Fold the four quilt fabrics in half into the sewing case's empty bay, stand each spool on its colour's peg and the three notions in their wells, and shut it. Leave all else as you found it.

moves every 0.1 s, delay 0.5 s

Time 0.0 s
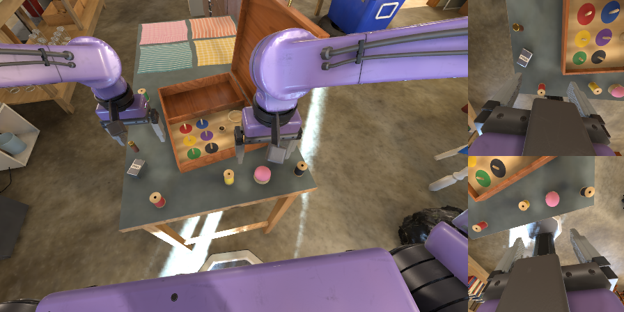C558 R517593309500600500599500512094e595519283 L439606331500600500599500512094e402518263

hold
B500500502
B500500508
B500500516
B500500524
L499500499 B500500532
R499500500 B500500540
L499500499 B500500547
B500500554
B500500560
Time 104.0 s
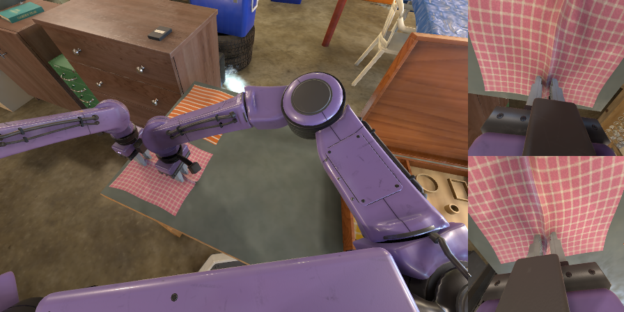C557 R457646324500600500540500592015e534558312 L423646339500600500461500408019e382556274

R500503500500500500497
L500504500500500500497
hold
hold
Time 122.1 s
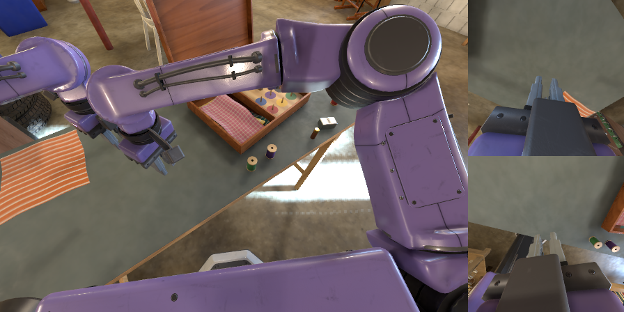C557 R459603309500600500549500587018e544534305 L427603327500600501451501413018e379541261

R500500499 B500500580
L500500500 B500500583
B500500585
B500500587
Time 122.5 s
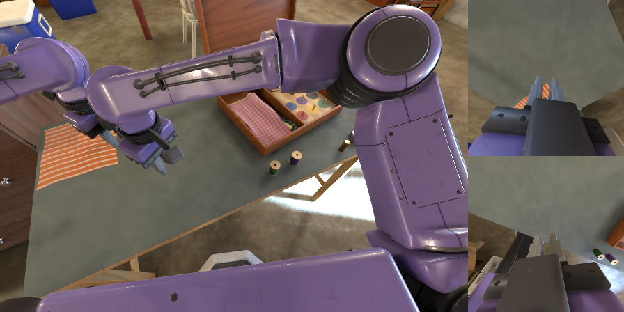C558 R459603308500600500549500587018e544534303 L426603327500600501451501413018e380541261

B500500587
B500500586
B500500583
B500500580
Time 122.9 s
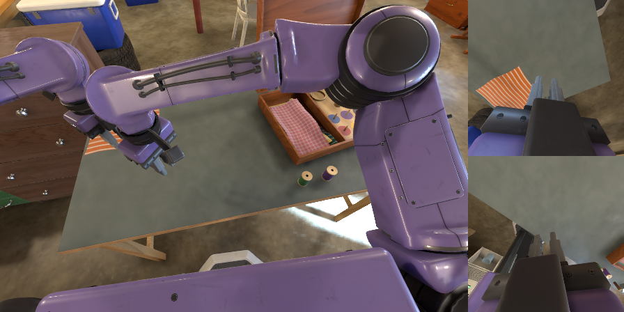C558 R459603308500600500548500587018e545534303 L426603327500600501451501413018e380542261

B500500577
B500500572
B500500566
B500500559
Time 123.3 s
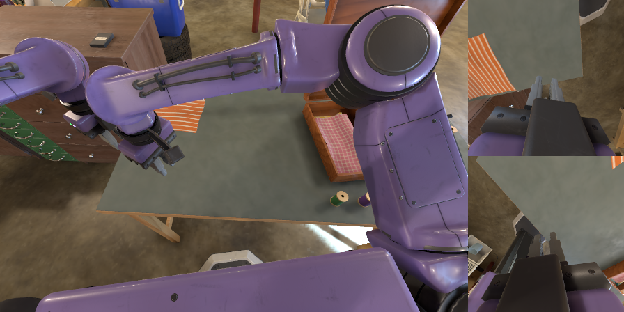C558 R459603308500600500548500587018e545534303 L426603327500600501451501413018e380542261

B500500552
B500500544
B500500536
B500500528
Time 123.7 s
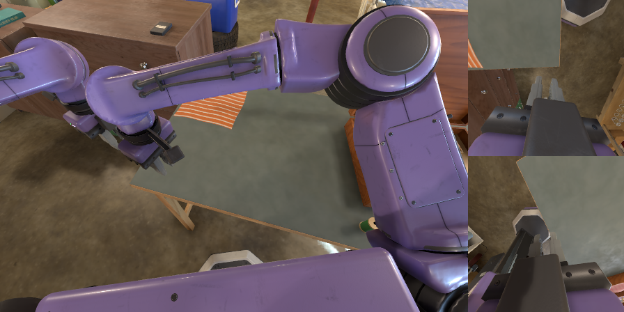C558 R459603308500600500548500587018e544534304 L426603327500600501451501413018e380542260

R501500501 L502500501 B500500519
hold
R502500501500501500500 B504500496
B513500480
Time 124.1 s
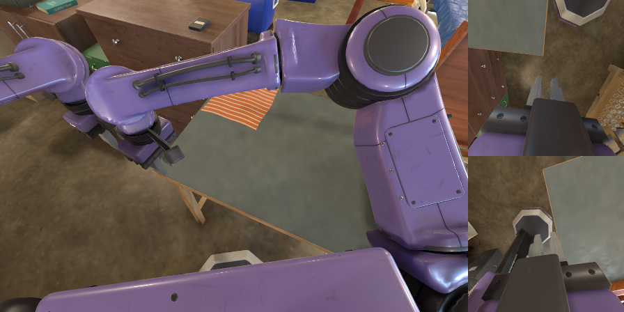C558 R459603308500600500548500587018e543534304 L426603327500600501451501413018e379542259

L501500502 B525499462
R502501504 L502501505 B536498446
B544497436
B548497432
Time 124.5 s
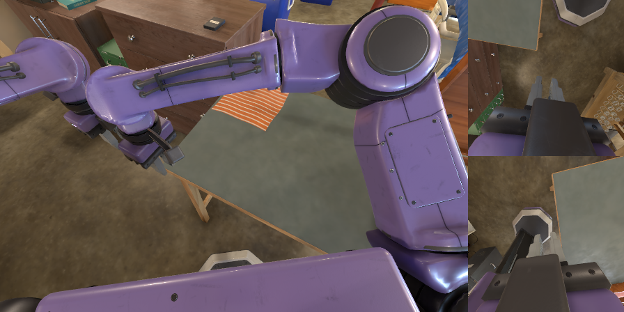C557 R459603308500600500548500587018e542534305 L427603327500600501451501413018e379541258

B547497433
B542497438
B535498448
B525499465
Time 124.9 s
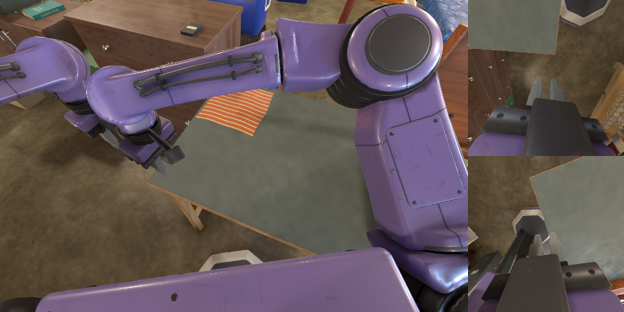C557 R460603309500600500549500587018e541534304 L427603327500600501451501413018e379541253

B513499483
L498499496
R498498496
hold
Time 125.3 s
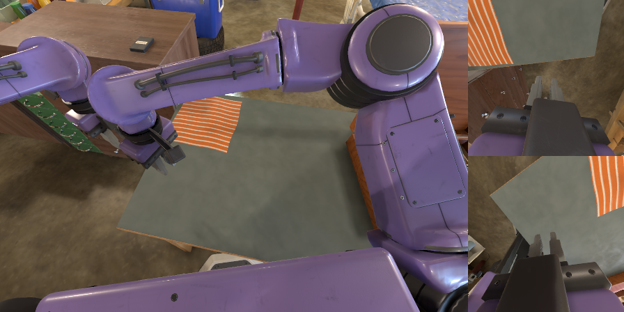C558 R460604308500600500549500587018e541534303 L427603327500600500451500413018e379541253

L500500500
hold
hold
hold
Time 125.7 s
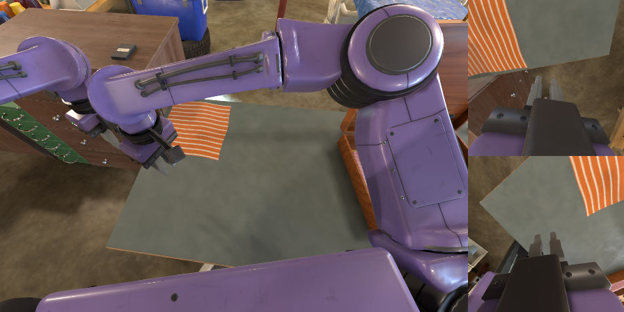C558 R460604308500600500549500587018e543534304 L427603327500600500451500413018e379541258

R503504508500499500532 L502504506500499500532 B500500500
R506509519500497500500 L505509515500497500500
R511517534500495500500 L509517527500495500500
R514522543500493500500e510522515 L511522535500493500500
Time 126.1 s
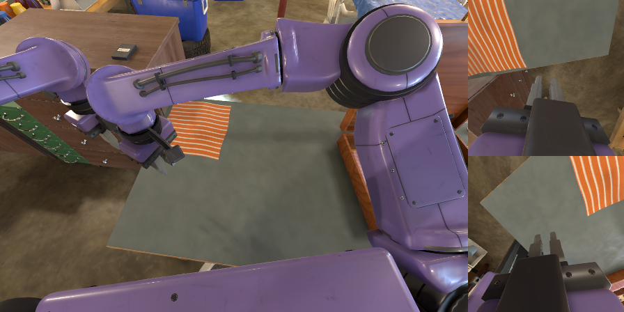C558 R460603308500600500549500587018e542534304 L427603327500600501451501413018e379541257

R516525549500492500500e511526517 L512525539500492500500
R516526550500492500500e510528516 L513525541500492500500
R516526551500492500500e509527514 L513526542500492500500
R516526551501492500500e507527512 L513526542501492500500
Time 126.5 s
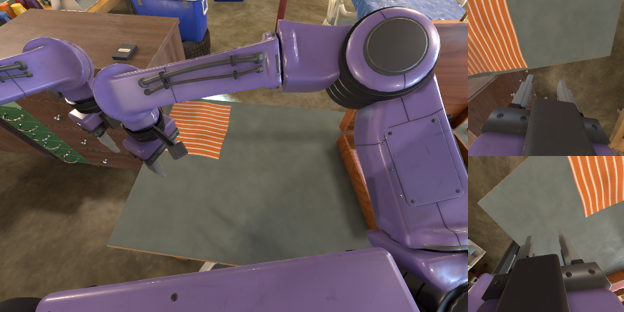C557 R461605312500600500548500588050e543535306 L428605330500600501452501412050e380541260

R516526552501492500500e505528511 L513526542501492500500
R516525552501492500500e503527509 L513526542501492500500
R516525551500492500500e500528508 L513526542501492500500
R516526551500491500500e497528506 L513526541501492500500
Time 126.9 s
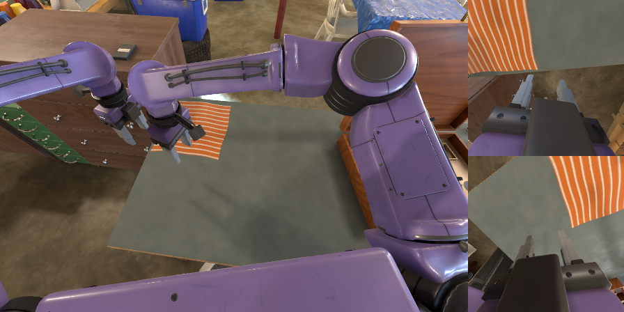C558 R465613327500600500540500592050e546543310 L431613342500600500460500408050e386541270

R516526551500491500500e493530505 L513526541501491500500
R516526551501492500500e490529503 L513526542501491500500
R516525551501492500500e485530501 L513526542501491500500
R516525550501492500500e480531498 L513525541501492500500
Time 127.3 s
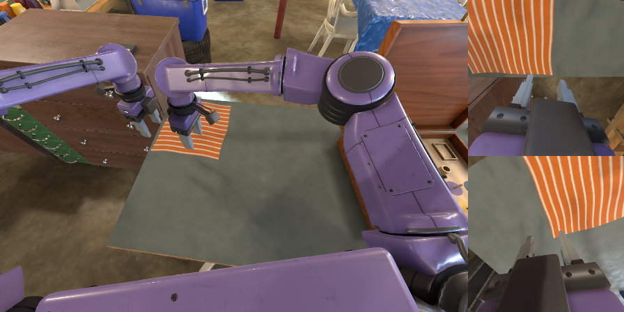C558 R470621344500600500531500595050e548552314 L435621355500600500469500405050e396544282

R513521542501493500500 L512521534501493500500
R509516532501495500500 L509516526501495500500
R505509519 L505510515
R502504509 L502504507
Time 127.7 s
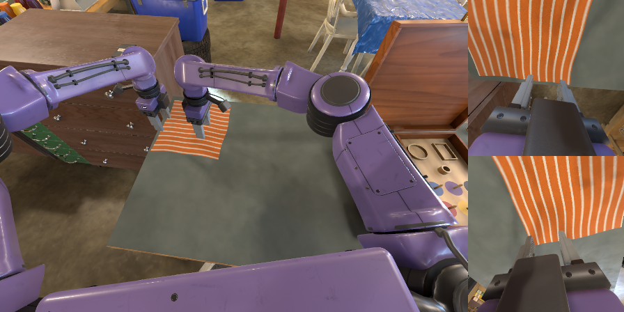C558 R476630360500600499522501597050e546561316 L439630368499600500478500402050e407551293

hold
hold
L500500501
hold
